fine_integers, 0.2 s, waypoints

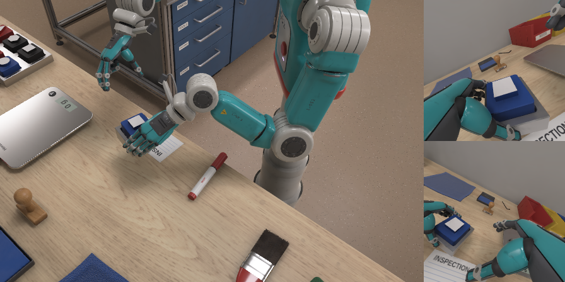R 425 80 168, -20 38 -90, 87 50 2, 63, tips 10 -8 81, 16 69 82, 4 70 83, -6 27 43, -14 26 39. L 394 170 94, 45 -32 -84, -69 -72 -9, 63, tips 8 7 81, 14 -70 82, 1 -70 83, -10 -64 81, -19 -63 70. Camera 317 707 690, -8 -65 -75, -100 10 3
42489,8034,16777,-13749,-23832,-3329,6340,1022,-817,8101,1584,6933,8200,439,6993,8256,-627,2673,4311,-1369,2611,3912,39418,17009,9397,26715,-11077,8410,6340,833,715,8085,1368,-7043,8168,144,-7016,8297,-1006,-6405,8077,-1861,-6305,7047

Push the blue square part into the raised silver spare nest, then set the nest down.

43222,5458,17395,-13747,-23837,-3307,6340,990,-836,8093,1580,6947,8196,433,7060,8252,-631,2724,4299,-1350,2616,3930,39394,17036,9499,26701,-11062,8428,5257,921,-2369,7972,1058,-4667,8466,219,-5191,8262,-579,-5907,8123,-1851,-6317,7101
